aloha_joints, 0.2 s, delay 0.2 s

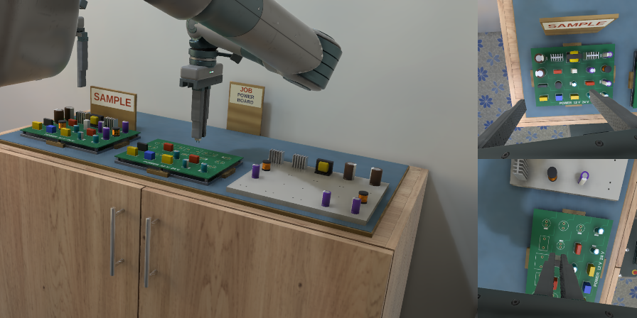R joints 63 28 -72 97 67 -97 -21, 606 -129 92, 0 0 -100, -100 10 0, 10. L joints 66 44 -63 100 74 -102 50, 617 284 169, 0 0 -100, 0 -100 0, 128. Torso joints 776. Base. Camera -573 -622 446, 90 30 -31, 33 -94 8
[1.146, 0.769, -1.100, 1.741, 1.294, -1.776, 0.871, 1.00, 1.104, 0.493, -1.252, 1.692, 1.171, -1.699, -0.366, 0.08, 0.776, 0.000, 0.000, 0.000]

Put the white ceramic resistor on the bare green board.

[1.145, 0.769, -1.100, 1.741, 1.294, -1.776, 0.871, 1.00, 1.072, 0.427, -1.278, 1.643, 1.122, -1.665, -0.347, 0.06, 0.777, 0.000, 0.000, 0.000]
